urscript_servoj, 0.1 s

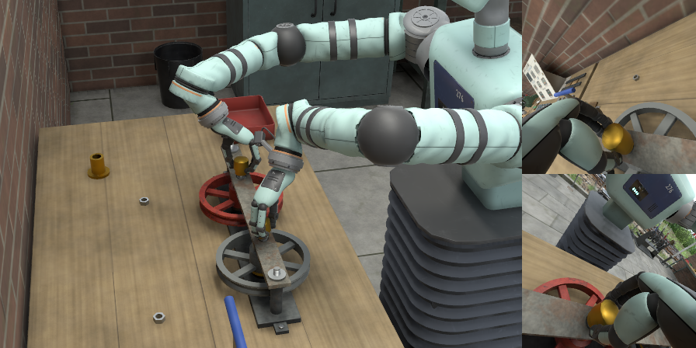R joints 86 38 -65 62 164 -128 -59, 515 -109 120, 0 0 -100, -87 50 0, 24, tips 13 20 104, 18 58 106, 3 56 105. L joints 109 42 -99 105 111 -113 174, 511 114 120, 0 0 -100, -63 -78 0, 19, tips 6 -24 103, 18 -59 106, 3 -53 104. Torso joints 218. Base. Camera 761 1247 970, -18 -83 -53, -98 21 0
servoj([1.4996, 0.6560, -1.1271, 1.0905, 2.8565, -2.2323, -1.0214]) # right
rq_move(179) # right
set_thumb([0.013, 0.020, 0.104]) # right
set_index([0.018, 0.058, 0.106]) # right
set_middle([0.003, 0.056, 0.105]) # right
servoj([1.9070, 0.7361, -1.7235, 1.8258, 1.9408, -1.9773, 3.0304]) # left
rq_move(194) # left
set_thumb([0.006, -0.024, 0.103]) # left
set_index([0.018, -0.059, 0.106]) # left
set_middle([0.003, -0.053, 0.104]) # left
set_torso([0.218])
set_base([0.000, 0.000, 0.0000])

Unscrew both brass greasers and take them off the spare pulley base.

servoj([1.5003, 0.6542, -1.1277, 1.0844, 2.8584, -2.2352, -1.0234]) # right
rq_move(225) # right
set_thumb([0.016, 0.047, 0.095]) # right
set_index([0.017, 0.038, 0.099]) # right
set_middle([0.004, 0.050, 0.102]) # right
servoj([1.9015, 0.7374, -1.7154, 1.8209, 1.9282, -1.9735, 3.0070]) # left
rq_move(235) # left
set_thumb([0.007, -0.027, 0.103]) # left
set_index([0.018, -0.056, 0.106]) # left
set_middle([0.004, -0.053, 0.105]) # left
